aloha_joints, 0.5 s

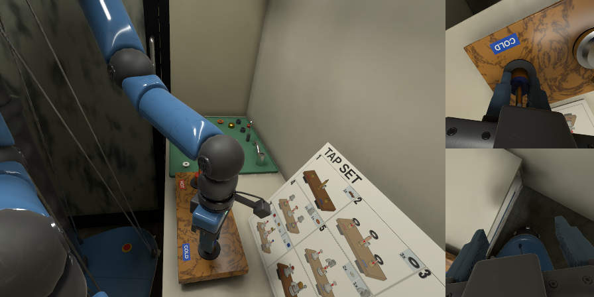R joints 43 -5 121 0 -102 0, 344 -463 132, 18 -16 -97, -68 -73 0, 94. L joints -49 40 47 0 -87 -156, 462 -220 77, 0 0 -100, 41 91 0, 25. Torso joints 792. Base. Camera 433 -507 511, 8 83 -56, 99 -2 11
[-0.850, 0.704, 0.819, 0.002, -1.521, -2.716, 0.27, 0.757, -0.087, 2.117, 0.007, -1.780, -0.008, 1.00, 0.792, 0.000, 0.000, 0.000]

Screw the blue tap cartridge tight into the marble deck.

[-0.850, 0.711, 0.806, 0.001, -1.520, -2.343, 0.43, 0.757, -0.087, 2.117, 0.007, -1.780, -0.008, 1.00, 0.792, 0.000, 0.000, 0.000]
